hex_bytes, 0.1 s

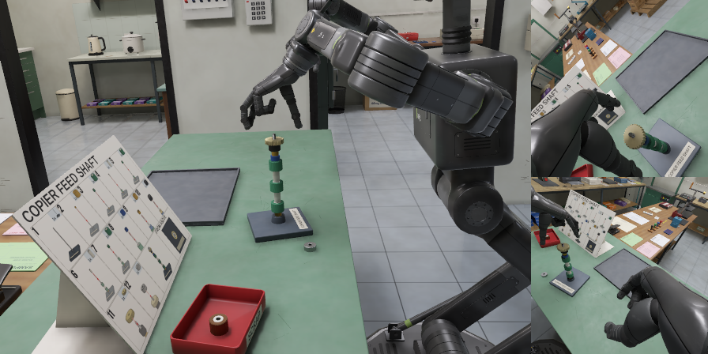R 104 203 1389, 14 91 -40, -95 0 -32, 26, tips 15 18 124, 15 75 125, 6 44 74, -10 40 66, -21 39 59. L 2 274 1072, 0 100 0, 98 0 -22, 96, tips 15 11 123, 24 -105 125, 6 -106 125, -10 -40 66, -22 -39 60. Base. Camera 540, -2 35 94, 100 6 0

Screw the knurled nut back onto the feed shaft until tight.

800800800800800800B9E80080080080080080080080080080080080080080080073C7FF8048008008003D78007D8801800824801800834801800800800800800800800800800
